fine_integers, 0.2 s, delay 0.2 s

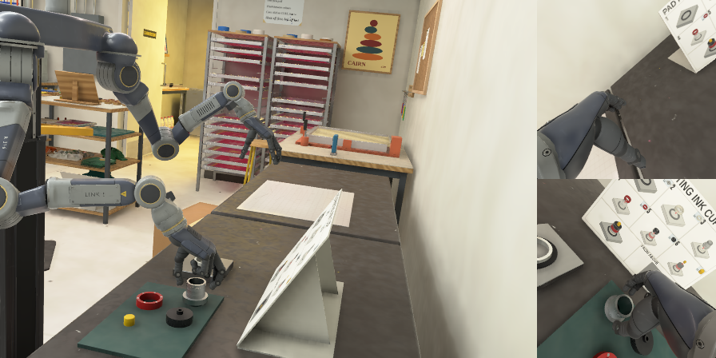R 523 -136 802, 0 0 -100, 95 33 0, 59, tips 15 10 124, 24 84 126, 6 84 125, -10 40 66, -21 39 59. L 482 437 1003, 0 0 -100, -100 0 0, 96, tips 15 12 123, 21 -106 124, 4 -106 125, -13 -107 122, -28 -104 102. Base. Camera 911 -1114 1286, -24 95 -21, 96 26 11
52290,-13612,80180,18234,25577,2,5885,1488,1010,12430,2386,8404,12576,588,8385,12512,-977,4036,6606,-2147,3949,5925,48207,43654,100312,22202,-22200,-13,9600,1505,1199,12309,2110,-10567,12423,400,-10621,12530,-1254,-10690,12154,-2815,-10437,10222,0,0,0

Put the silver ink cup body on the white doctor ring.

52177,-13606,78204,18125,25661,-15,5748,1493,1050,12431,2386,8295,12576,687,8337,12514,-1077,4036,6606,-2127,3947,5895,48211,43650,100322,22201,-22201,-32,9600,1505,1199,12309,2110,-10567,12423,400,-10621,12530,-1254,-10690,12154,-2815,-10437,10222,6,3,2
